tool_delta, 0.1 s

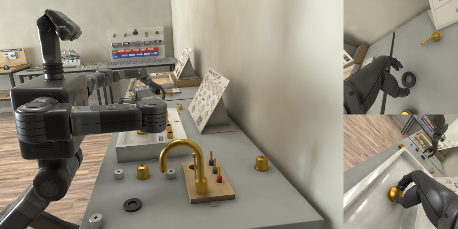R -180 454 1142, 0 100 3, -22 -3 98, 18, tips 15 29 124, 23 62 125, 6 62 124, -10 40 59, -21 39 54. L -126 467 1689, 1 100 0, -88 1 -47, 65, tips 15 -7 125, 24 -86 126, 6 -86 126, -10 -40 66, -21 -39 60. Base. Camera 519, -2 33 94, 100 6 0

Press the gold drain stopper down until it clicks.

R501498515502501500485t501511497i500497499m500497499r500501498l500501498 L500499500500500500499t500500500i500500500m500500500r500500499l500500500 B500500500
